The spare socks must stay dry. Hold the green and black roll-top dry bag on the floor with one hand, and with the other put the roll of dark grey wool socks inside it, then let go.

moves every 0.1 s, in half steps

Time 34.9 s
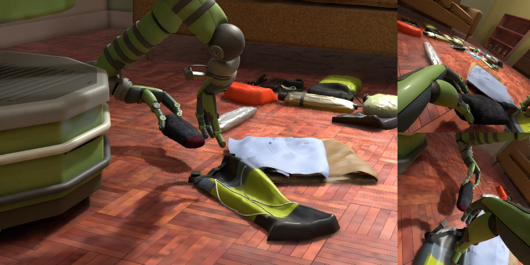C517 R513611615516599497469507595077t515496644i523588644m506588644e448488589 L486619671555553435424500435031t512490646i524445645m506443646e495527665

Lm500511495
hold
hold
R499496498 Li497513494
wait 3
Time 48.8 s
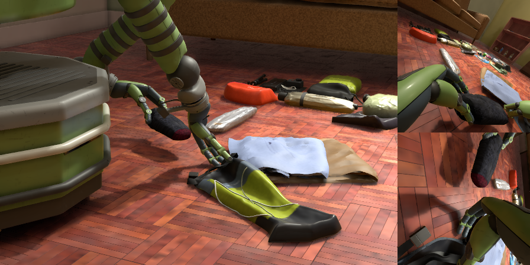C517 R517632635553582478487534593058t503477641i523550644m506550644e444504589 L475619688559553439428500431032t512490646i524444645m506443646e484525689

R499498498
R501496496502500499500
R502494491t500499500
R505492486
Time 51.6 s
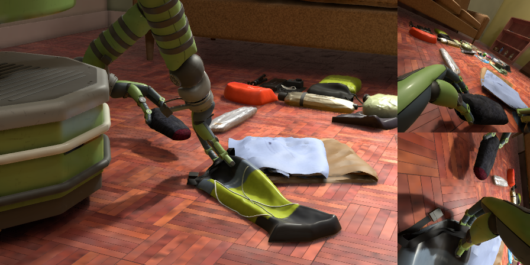C517 R520628624553582478487533594020t508514649i523550644m506550644e459497569 L475619688559553439428500431032t512490646i524444645m506443646e484525689

Rt504521500
Rt504521498
Rt504521497
Rt504520496
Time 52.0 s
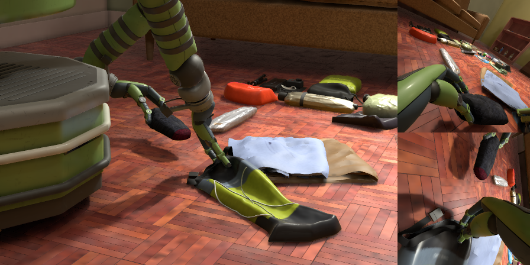C517 R520628624553582478487533594000t513538648i523550644m506551645e459497569 L475619688559553439428500431032t512490646i524444645m506443646e484525689

Rt504521495
hold
hold
Rt502516497
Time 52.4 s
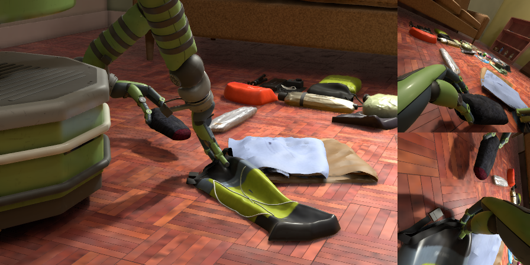C517 R520628624553582478487533594000t514544646i524554645m506555646e459497569 L475619688559553439428500431032t512490646i524444645m506443646e484525689

hold
R498494499502500501500
R497488497504498505500
R496476495505496511500
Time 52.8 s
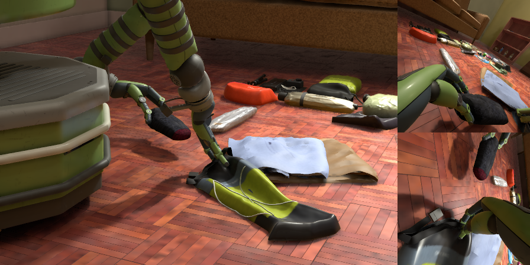C517 R519628623552583479487532594000t514545646i524555645m506555646e459496569 L475619688559553439428500431032t512490646i524444645m506443646e484525689

R494466493507492517500
R493458490508490523500
R494452487509488526500
R492450486510488528500
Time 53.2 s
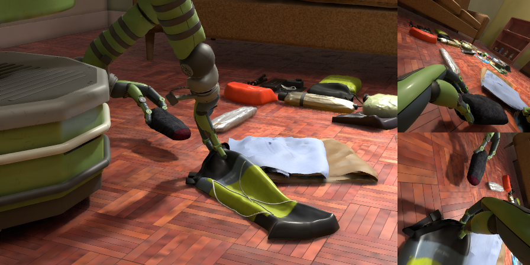C517 R518622623543589487478525594000t514545646i524555645m506555646e457488575 L475619688559553439428500431032t512490646i524444645m506443646e484525689

R492450486508488529500
R492456486507488527500
R494460487506490523500
R495470491505492517500
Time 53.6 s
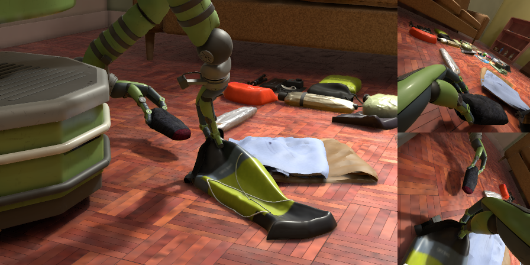C517 R516614621529596494468516593000t514545646i524555645m506555646e458483575 L475619688559553439428500431032t512490646i524444645m506443646e484525689

R496480495505496511500
R499488498502498508500
R499494498
hold
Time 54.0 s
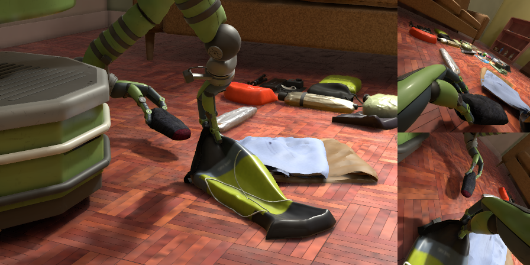C517 R515612620523597496465512593000t514545646i524555645m506555646e458483574 L475619688559553439428500431032t512490646i524444645m506443646e484525689

R498498501
hold
hold
hold
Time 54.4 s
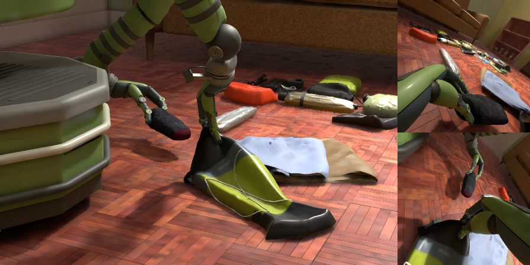C517 R515612620523597496465512593000t514545646i524555645m506555646e458483574 L475619688559553439428500431032t512490646i524444645m506443646e484525689

hold
R501498502
hold
hold
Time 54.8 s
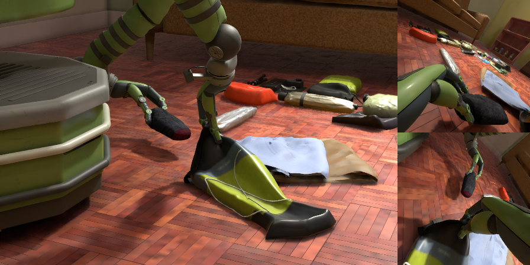C517 R515612620523597496465512593000t514545646i524555645m506555646e458483574 L475619688559553439428500431032t512490646i524444645m506443646e484525689

hold
hold
hold
hold
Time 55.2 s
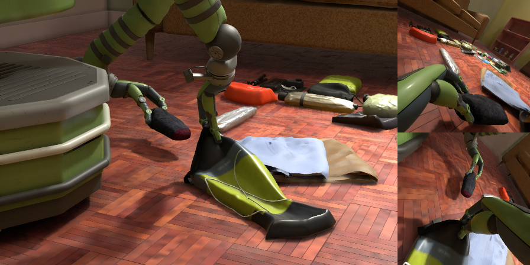C517 R515612620523597496465512593000t514545646i524555645m506555646e458483575 L475619688559553439428500431032t512490646i524444645m506443646e484525689

hold
R498496501502500499500
hold
hold
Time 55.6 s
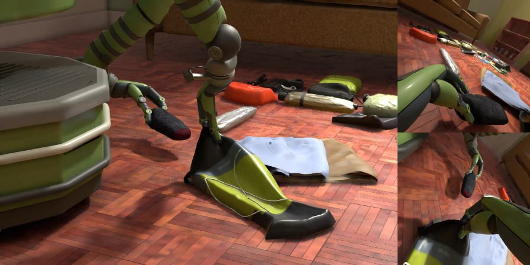C517 R515612620523597497465512593000t514545646i524555645m506555646e458483574 L475619688559553439428500431032t512490646i524444645m506443646e484525689

R500498500
hold
hold
hold
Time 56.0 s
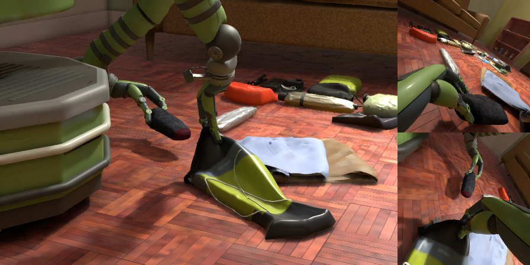C517 R515612620523597497465512593000t514545646i524555645m506555646e458483574 L475619688559553439428500431032t512490646i524444645m506443646e484525689

hold
hold
R500490500499498502500
R499480498497496505500
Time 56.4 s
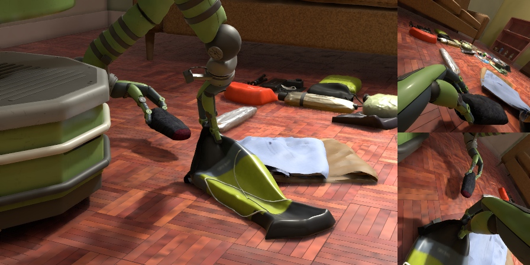C517 R515612620523597497465512593000t514545646i524555645m506555646e458483574 L475619688559553439428500431032t512490646i524444645m506443646e484525689

R501468498496496507500
R503462495495494512500
R503464497495494512500
R503470497494496510500
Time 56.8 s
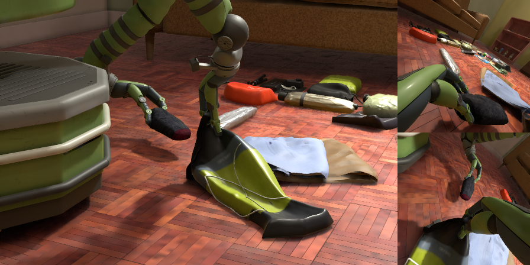C517 R516607620517598495461512591000t514545646i524555645m506555646e457482576 L475619688559553439428500431032t512490646i524444645m506443646e484525689

R502480499
hold
hold
hold
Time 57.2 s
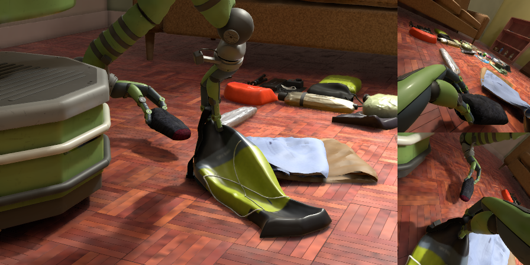C517 R516604620515599493460512591000t514545646i524555645m506555646e457481577 L475619688559553439428500431032t512490646i524444645m506443646e484525689

hold
hold
L503498487e498494509
L505496472e498484517
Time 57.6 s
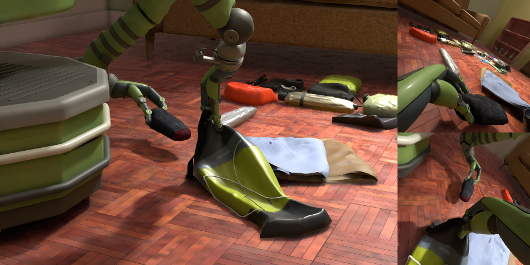C517 R516604619515599493460512591000t514545646i524555645m506555646e457481577 L476619687559553439428500430032t512490646i524444645m506443646e484524689

L510496445e500476521
L516494423e500472521
L520494407501502502500e500472521
L521494403e494476524
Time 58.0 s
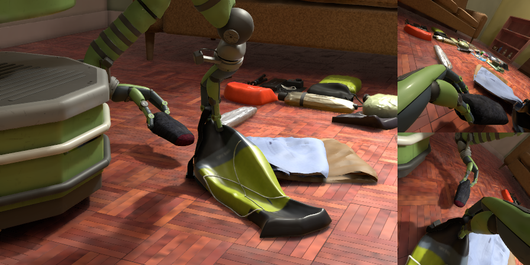C517 R516604620515599493460512591000t514545646i524555645m506555646e457481577 L478619674558554439428500430032t512490646i524444645m506443646e484520693

L524496413e492482523
L525496427500502500500e489486522
L528496444e489488520
L528498453e489488520
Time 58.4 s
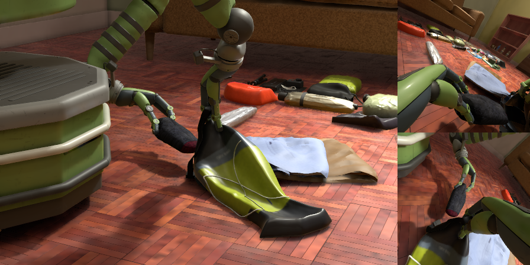C517 R516604619515599493460512591000t514545646i524555645m506555646e457481577 L482619662558555439428500431032t512490646i524444645m506443646e483517697

L530498458e494492510
L531498460
L529498461
L529500461
